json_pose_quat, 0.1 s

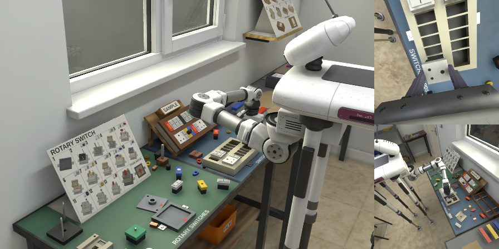R 495 -405 99, 0 0 -100, 100 -8 0, 54. Base. Camera -72 1303 971, 43 -80 -42, -88 -48 3
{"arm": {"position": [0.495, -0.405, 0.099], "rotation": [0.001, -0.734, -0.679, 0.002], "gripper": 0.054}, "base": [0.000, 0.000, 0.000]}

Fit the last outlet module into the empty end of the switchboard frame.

{"arm": {"position": [0.495, -0.405, 0.096], "rotation": [-0.002, -0.734, -0.679, -0.001], "gripper": 0.044}}
